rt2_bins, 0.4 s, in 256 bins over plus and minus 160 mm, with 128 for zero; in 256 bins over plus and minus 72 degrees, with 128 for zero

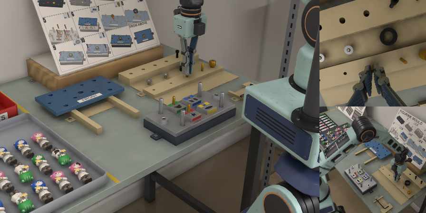R 564 21 848, 0 0 -100, 26 -97 0, 6. Base. Camera -579 741 1436, 77 -42 -48, -47 -88 2

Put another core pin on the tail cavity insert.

0 99 139 165 128 128 128 255 128 128 128
